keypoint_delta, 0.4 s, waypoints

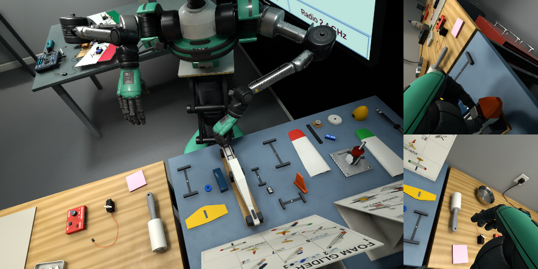R -269 527 528, 0 100 0, -5 0 -100, 96, tips 15 -12 123, 21 106 124, 4 106 125, -13 107 122, -28 104 102. L -13 783 532, 10 94 -33, 96 0 28, 5, tips 15 -33 125, 15 -61 126, 7 -44 67, -10 -41 60, -22 -40 54. Base. Camera 861, -11 79 60, 99 14 0

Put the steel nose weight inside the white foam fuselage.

R500500500 L500500500505501501495501498t501504500i500496500m500500500r500500499l501500500 B500500500
